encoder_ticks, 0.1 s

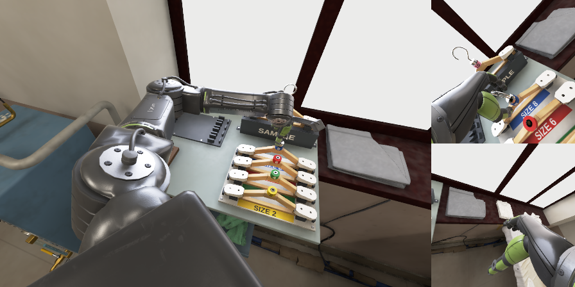R joints 94 27 -65 87 -120 96 -128, 578 -113 400, 0 0 -100, 100 0 0, 96, tips 15 -12 123, 21 106 124, 4 106 125, -13 107 122, -28 104 102. L joints 63 58 -72 103 41 -74 70, 539 314 143, 0 0 -100, -93 -36 0, 40, tips 16 -19 124, 24 -75 126, 6 -74 125, -10 -40 66, -21 -39 59. Torso joints 470. Base. Head 54 48. Camera 70 66 641, 39 54 -74, 81 -59 0
3118,2356,1314,3040,686,3146,588,96,15,-12,123,21,106,124,4,106,125,-13,107,122,-28,104,102,2763,2704,1234,3225,2510,1209,2845,40,16,-19,124,24,-75,126,6,-74,125,-10,-40,66,-21,-39,59,470,0,0,2048,2663,2591

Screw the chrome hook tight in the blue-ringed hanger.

3118,2356,1314,3040,686,3146,589,96,15,-12,123,21,106,124,4,106,125,-13,107,122,-28,104,102,2757,2623,1251,3192,2455,1017,3063,40,15,-19,124,24,-75,126,6,-74,125,-10,-40,65,-21,-39,59,470,0,0,2048,2663,2591
